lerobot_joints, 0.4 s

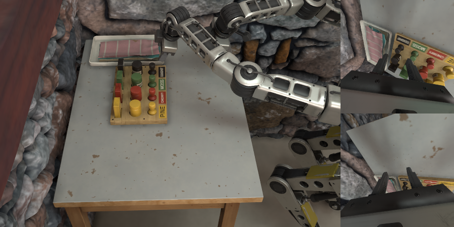R joints 108 -21 -100 38 -90 89 20, 553 108 147, 38 -14 -91, -54 77 -35, 50. L joints 94 19 -72 37 78 -78 -125, 696 208 148, 42 -15 -89, -53 76 -38, 50. Torso joints 231. Base. Camera 69 1099 1004, 37 -56 -74, -84 -55 0
{"right_j1.pos": 107.6, "right_j2.pos": -21.1, "right_j3.pos": -100.0, "right_j4.pos": 37.9, "right_j5.pos": -90.5, "right_j6.pos": 88.5, "right_j7.pos": 20.3, "right_grip.pos": 46, "left_j1.pos": 94.5, "left_j2.pos": 19.3, "left_j3.pos": -72.3, "left_j4.pos": 37.4, "left_j5.pos": 78.1, "left_j6.pos": -78.3, "left_j7.pos": -125.0, "left_grip.pos": 46, "t1.pos": 230.9, "forward.pos": 0.0, "left.pos": 0.0, "turn_left.pos": 0.0}

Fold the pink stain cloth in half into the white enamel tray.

{"right_j1.pos": 107.6, "right_j2.pos": -21.4, "right_j3.pos": -100.0, "right_j4.pos": 37.5, "right_j5.pos": -90.5, "right_j6.pos": 88.6, "right_j7.pos": 20.1, "right_grip.pos": 46, "left_j1.pos": 94.5, "left_j2.pos": 19.2, "left_j3.pos": -72.3, "left_j4.pos": 37.1, "left_j5.pos": 78.2, "left_j6.pos": -78.3, "left_j7.pos": -125.1, "left_grip.pos": 46, "t1.pos": 230.9, "forward.pos": 1.2, "left.pos": 0.0, "turn_left.pos": 0.0}
